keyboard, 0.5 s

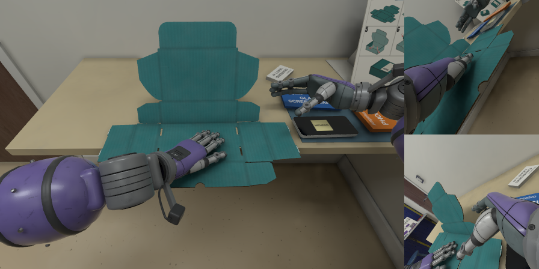R 204 286 389, -94 25 -21, -20 7 98, 96, tips 15 -12 123, 21 103 125, 4 106 126, -13 107 122. L -10 418 264, 15 97 21, -56 26 -78, 29, tips 55 -104 74, 27 -143 98, 5 -153 103, -18 -144 98. Base. Head 0 47. Camera 1142, 0 73 68, 100 0 0

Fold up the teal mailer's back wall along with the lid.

R> d3 r3 s9 i12 q12 l9 thumb 0 2 1 index 0 -2 1 middle 0 -1 0 ring 0 -1 0 L> r44 x9 index 0 -2 -1 middle -1 -2 -1
